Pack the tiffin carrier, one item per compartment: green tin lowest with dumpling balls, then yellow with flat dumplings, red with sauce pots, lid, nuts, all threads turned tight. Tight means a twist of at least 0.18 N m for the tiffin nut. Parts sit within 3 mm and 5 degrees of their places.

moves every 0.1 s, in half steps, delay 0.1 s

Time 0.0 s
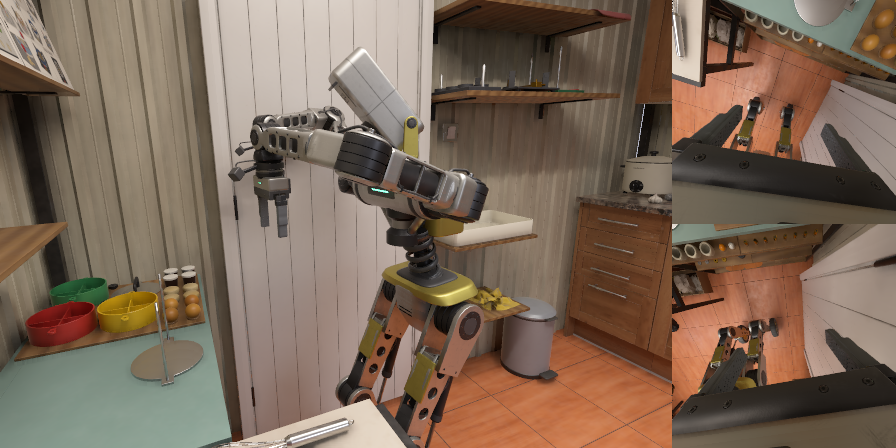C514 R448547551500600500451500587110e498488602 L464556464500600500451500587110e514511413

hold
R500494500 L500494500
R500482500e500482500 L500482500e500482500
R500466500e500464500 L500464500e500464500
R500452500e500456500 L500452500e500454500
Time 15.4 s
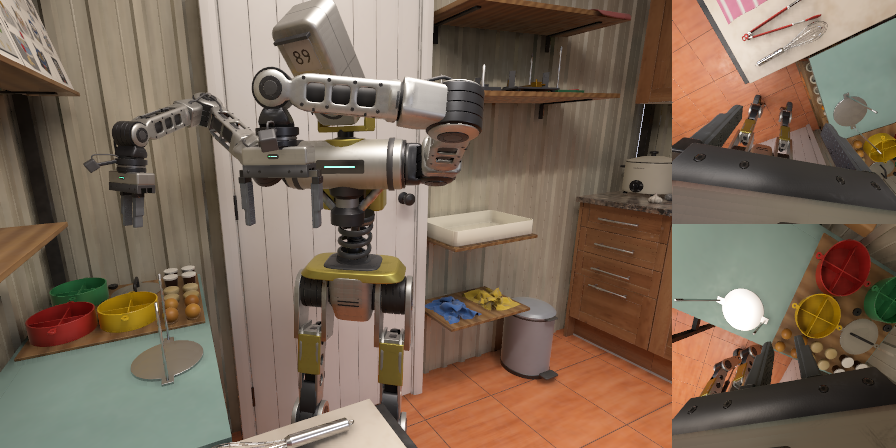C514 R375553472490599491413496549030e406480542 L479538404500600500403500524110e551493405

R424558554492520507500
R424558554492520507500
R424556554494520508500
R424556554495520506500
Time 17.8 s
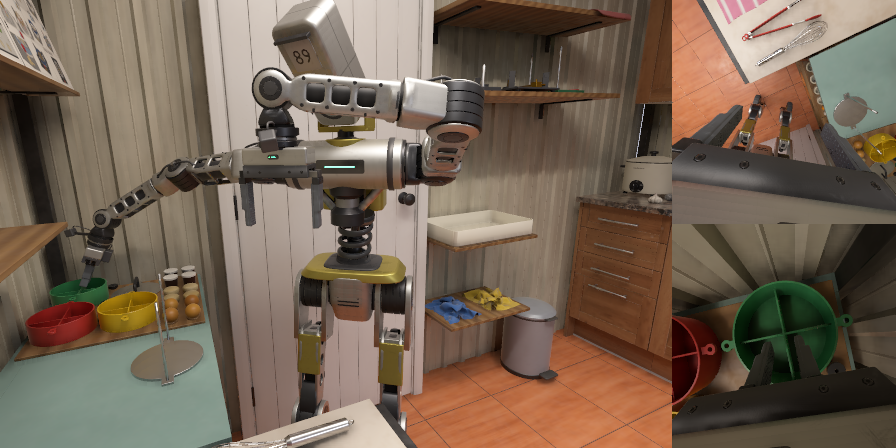C514 R302609523461591484461500592030e387527532 L479538404500600500403500524110e551493405

R497510501e514552516
R500518504e513550509
R501522503e508536497
R499526502e505540489
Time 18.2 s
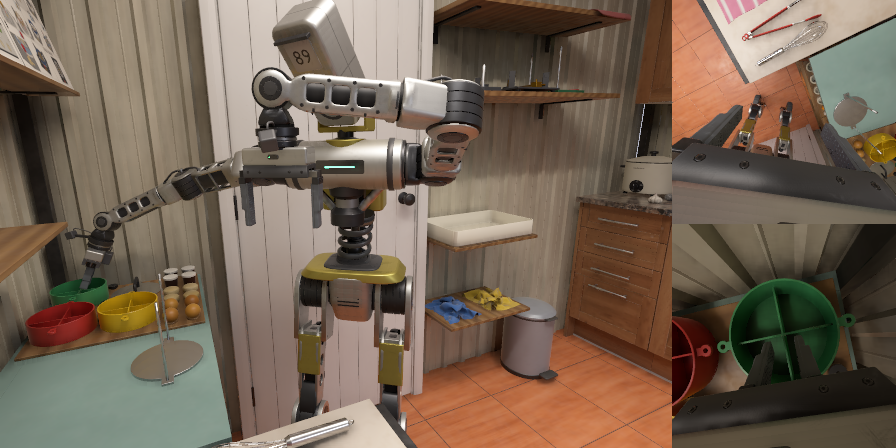C514 R301613524461591483461500592030e390536534 L479538404500600500403500524110e551493405

R500530500e505546485
R499530502e504542479
R500526500e502532479
R503516499
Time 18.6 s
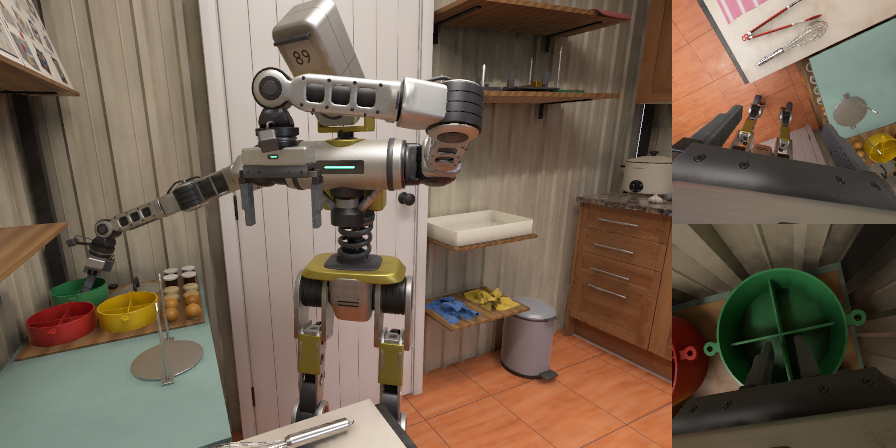C514 R301618524461591483461500592030e391543531 L479538404500600500403500524110e551493405

R503506499
hold
R498500499500500500470
hold
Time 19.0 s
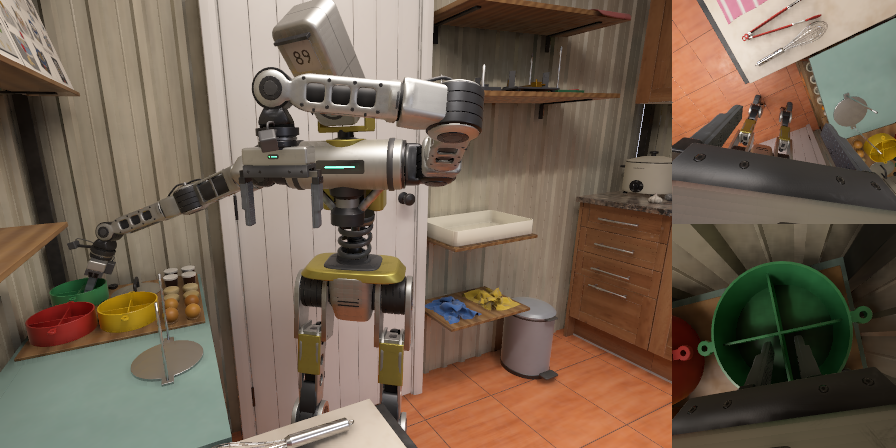C514 R302620524461591483461500592029e391545530 L479538404500600500403500524110e551493405

hold
hold
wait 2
R507478495e512490530
R516454486e522478558
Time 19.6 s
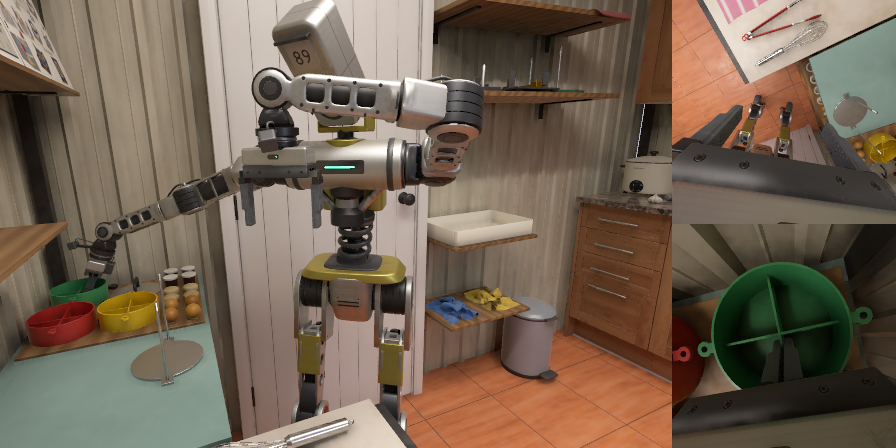C514 R302618523461591484461500592003e392545532 L479538403500600500403500524110e551493405

R532444471
R547446459
R558446451
R566444443
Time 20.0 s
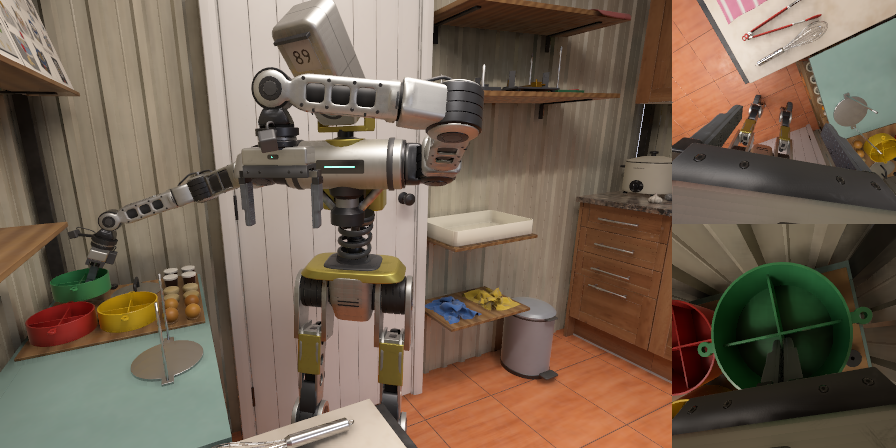C514 R310608517461591484461499592003e397539544 L479538404500600500403500524110e551493405

R573444438
R574446436
R574446436
R573446438498498499500
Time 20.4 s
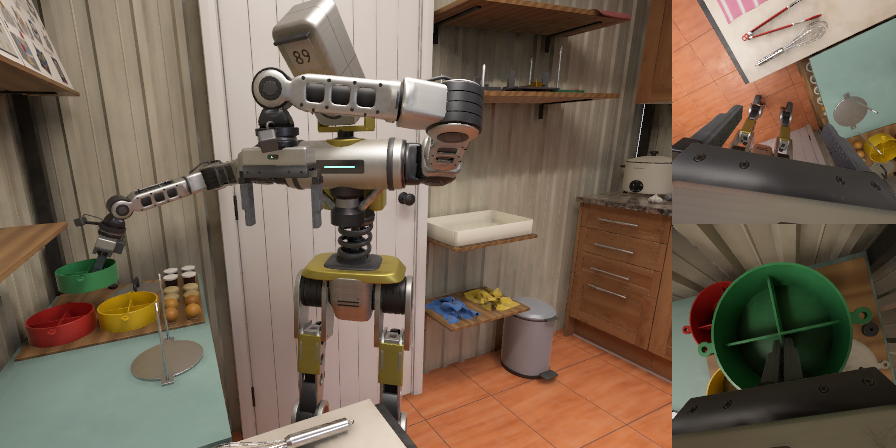C514 R325596504461591484461499592003e403531554 L479538404500600500403500524110e551493405

R573446438
R573446438
R574446436e503494504
R574444436e496500496
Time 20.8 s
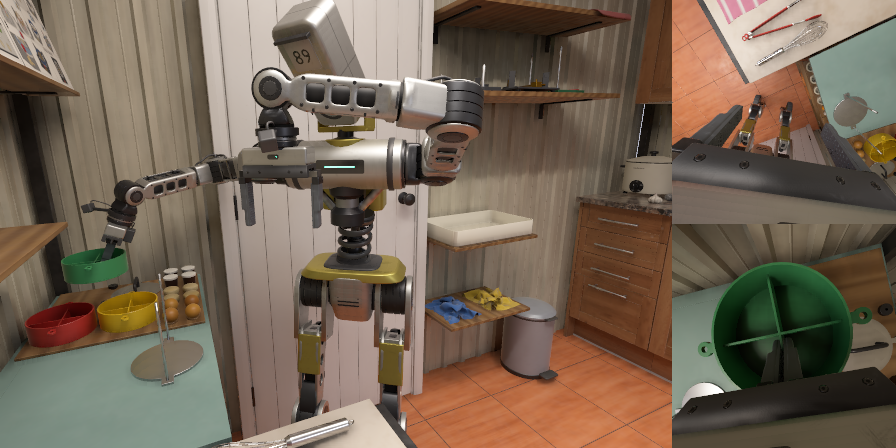C514 R342584491461590483460500592003e406526557 L479538404500600500403500524110e551493405

R574444436e487496489
R574444436e481498484
R574448436
R572448435
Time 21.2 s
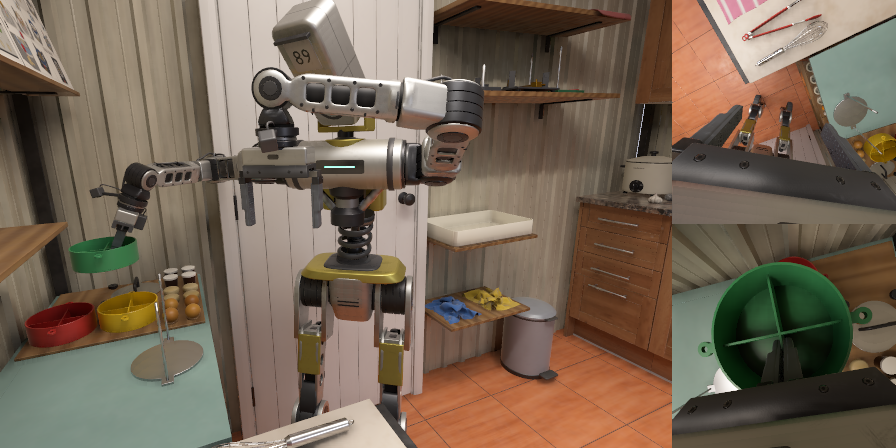C514 R358572478461590483461500592003e404526555 L479538404500600500403500524110e551493405

R575452435
R578456434
R580466433e447494431
R582476429e443492416
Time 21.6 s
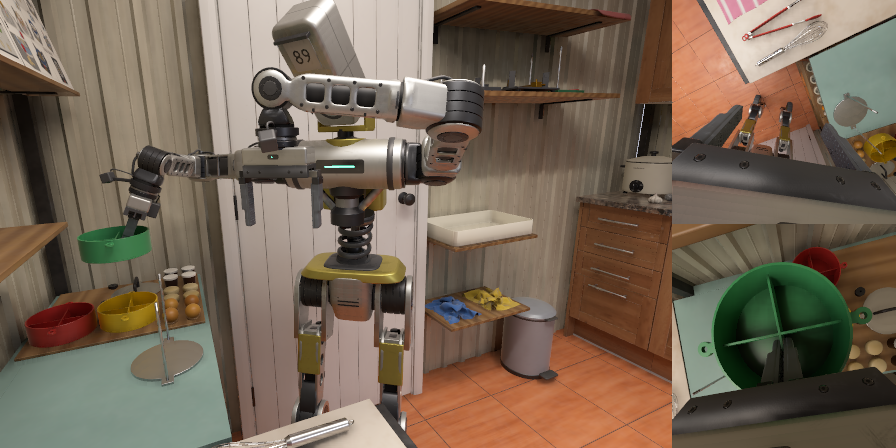C514 R377561462461590483460500592003e393523542 L479538404500600500403500524110e551493405

R582486429e445486404
R584500430
R577524435
R565554445
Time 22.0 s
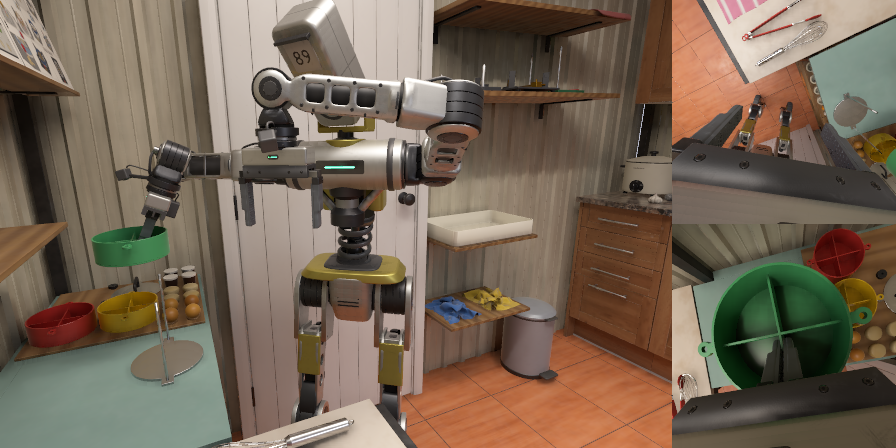C514 R393560449461590483460500592003e384520526 L479538404500600500403500524110e551493405

R546580461
R526594479
R511586492
R504564497
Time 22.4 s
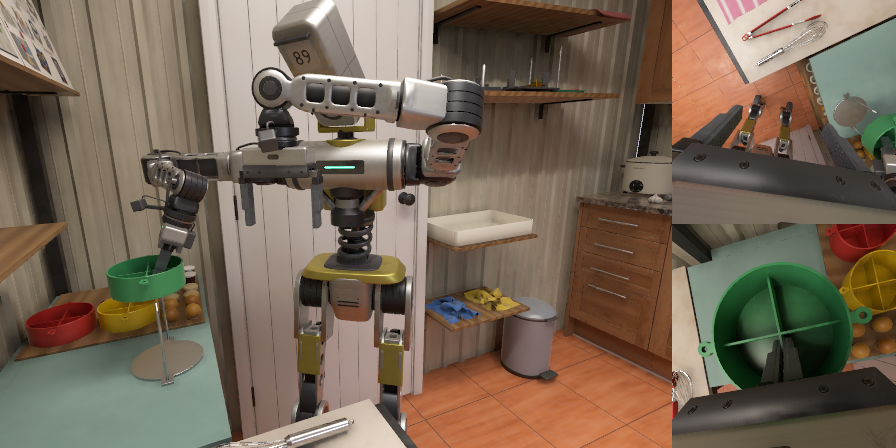C514 R402578442461591483460500592003e380520509 L479538403500600500403500524110e551493405

R500538500
R499516502
hold
hold
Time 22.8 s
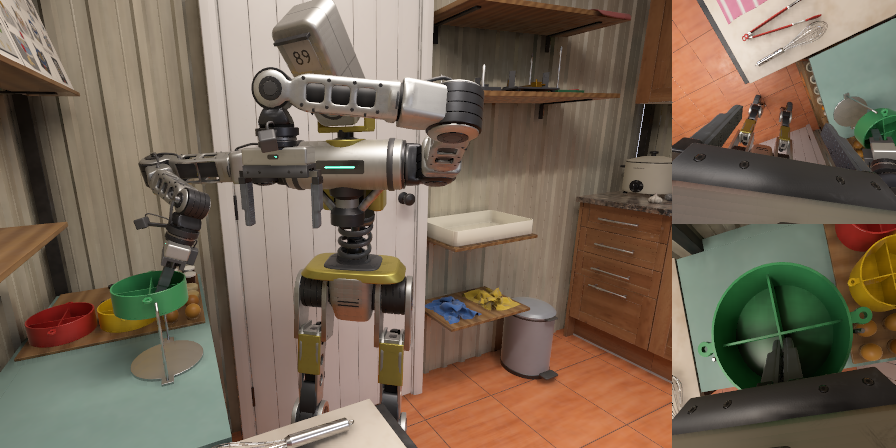C514 R402585442461591483460500592003e380522507 L479538404500600500403500524110e551493405

hold
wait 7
R513500506
R522500509499500502500
R519500507
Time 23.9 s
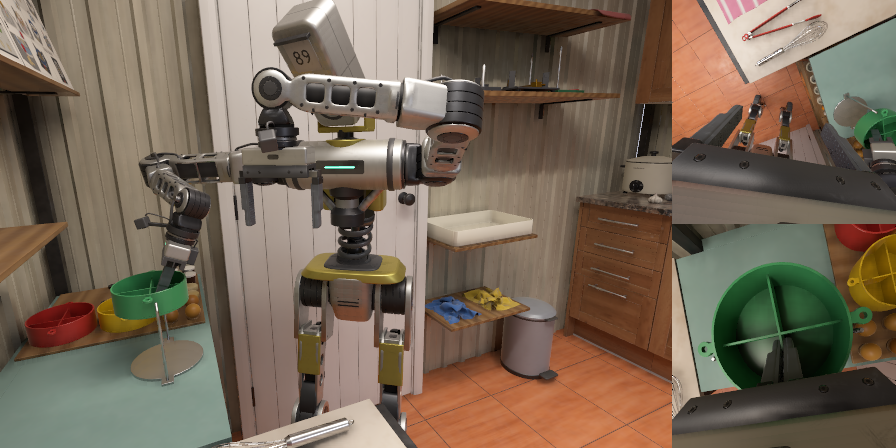C514 R403585443461591483460500592003e380522507 L479538404500600500403500524110e551493405

R507502504
R502508501
R500514500
R500516500
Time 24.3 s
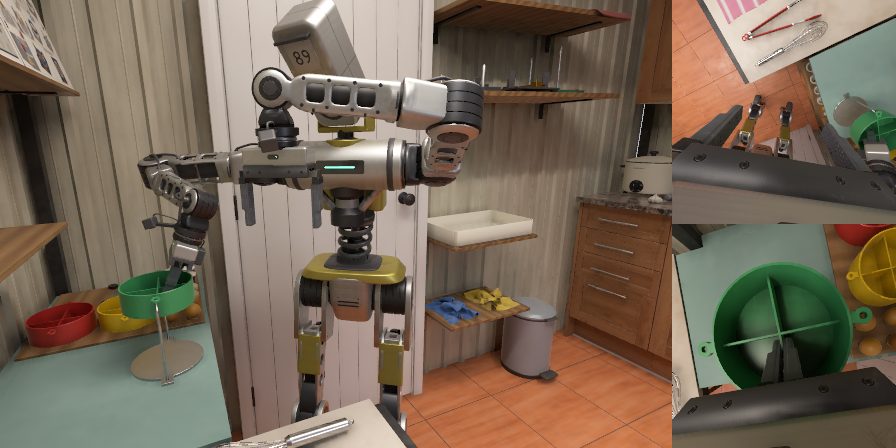C514 R405586443461590483460500592003e380522506 L479538404500600500403500524110e551493405

R500516500
R500514500
R500512500
R500510500
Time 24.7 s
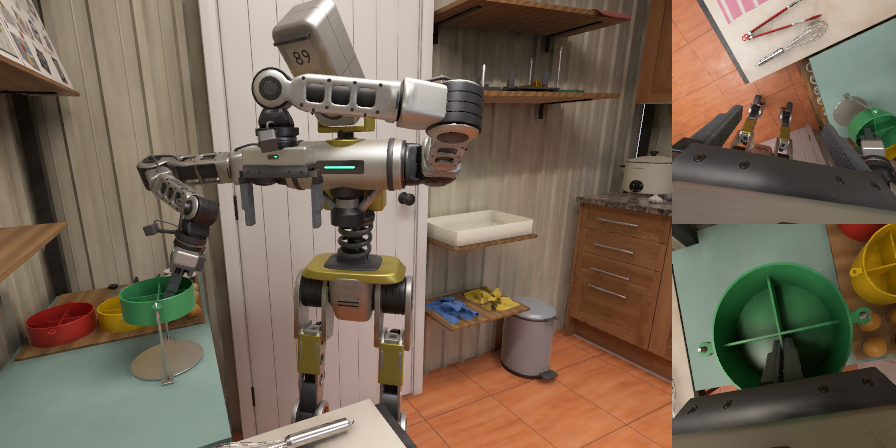C514 R405590443461590483460500592003e380523505 L479538404500600500403500524110e551493405

R500508500
R500506500500500500500
hold
R501502498
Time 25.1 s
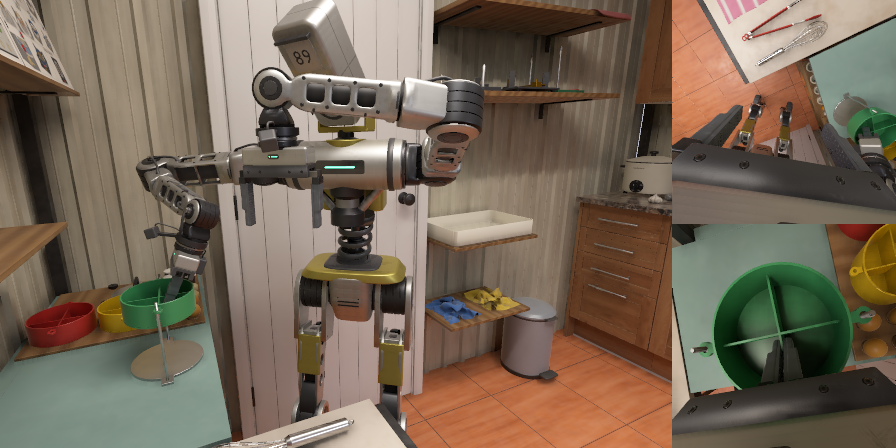C514 R405591443460590484460499592003e380523504 L479538404500600500403500524110e551493405

hold
R501500498
R501496498
R501490498
R500486500
R500488500
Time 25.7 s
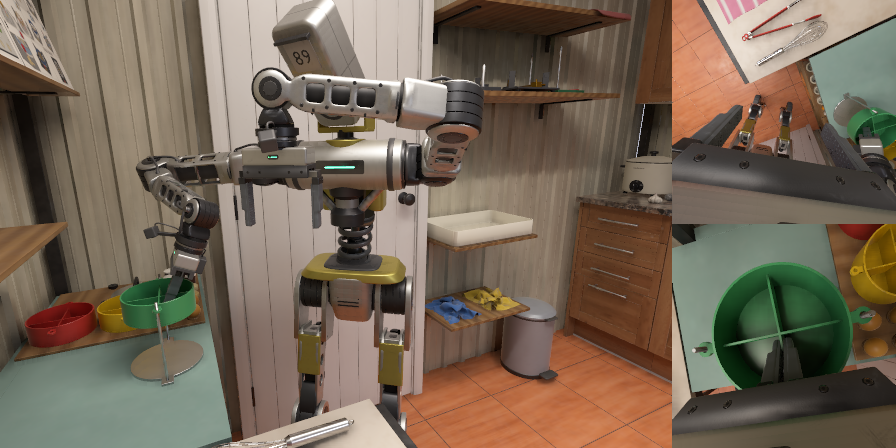C514 R405591443460590483460500592003e380523504 L479538404500600500403500524110e551493405

hold
R500502500
R500504500
R500504500
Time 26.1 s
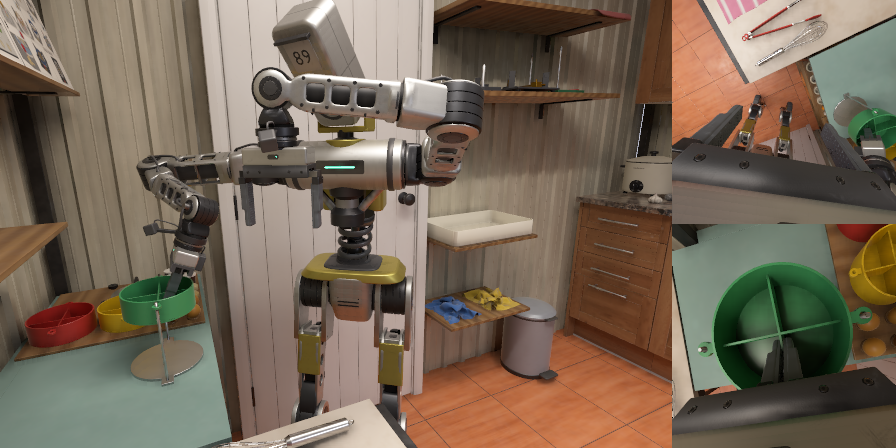C514 R405589443460590483460500592003e380523505 L479538404500600500403500524110e551493405

hold
hold
R500500500
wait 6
R500500500498500499500
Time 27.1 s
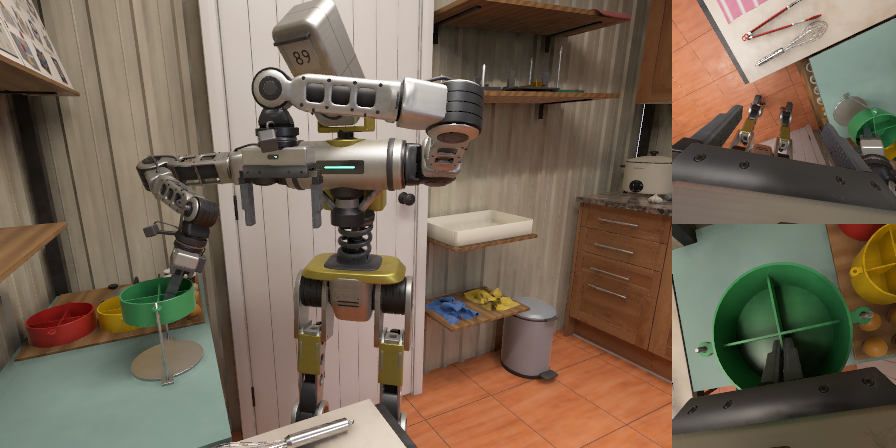C514 R405590443460590483460500592003e380523505 L479538404500600500403500524110e551493405

hold
R500502500
R500504500
R500506500
